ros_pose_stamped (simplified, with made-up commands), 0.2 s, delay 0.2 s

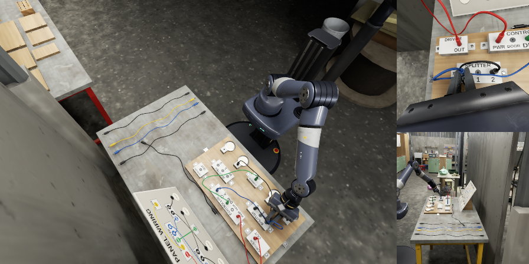R 512 440 73, 56 12 -82, 24 -97 2, 11. Base. Camera 841 326 1008, -32 -39 -87, -80 60 3
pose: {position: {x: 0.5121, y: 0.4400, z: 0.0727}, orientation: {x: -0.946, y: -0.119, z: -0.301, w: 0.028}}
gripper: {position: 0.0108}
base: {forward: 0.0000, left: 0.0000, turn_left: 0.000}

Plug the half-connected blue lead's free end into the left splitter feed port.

pose: {position: {x: 0.5120, y: 0.4394, z: 0.0622}, orientation: {x: -0.946, y: -0.118, z: -0.300, w: 0.028}}
gripper: {position: 0.0000}
base: {forward: 0.0000, left: -0.0002, turn_left: 0.000}
